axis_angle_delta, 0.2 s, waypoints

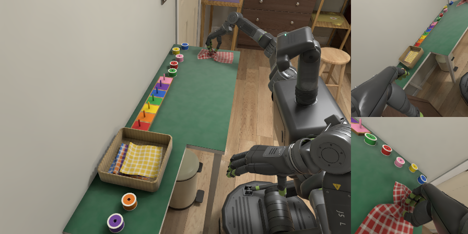R 351 -768 862, 0 0 -100, 98 -18 0, 20, tips 15 29 124, 21 64 125, 4 64 125, -12 64 122, -27 66 109. L 285 333 1084, 0 0 -100, -86 52 0, 96, tips 15 12 123, 21 -106 124, 4 -106 125, -13 -107 122, -28 -104 102. Base. Camera 446 702 1598, 7 -74 -67, -100 -9 -1

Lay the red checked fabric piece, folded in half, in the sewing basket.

right position: 1.0 0.1 1.9; rotation: 0.08 0.72 0.69 0.1; gripper: 2.0; thumb: 0.0 0.0 0.0; index: 0.0 0.0 0.0; middle: 0.0 0.0 0.0; ring: 0.0 0.0 0.0; little: 0.0 0.0 0.0
left rotation: -0.90 0.43 0.00 0.1
base: 0.0 0.0 0.0
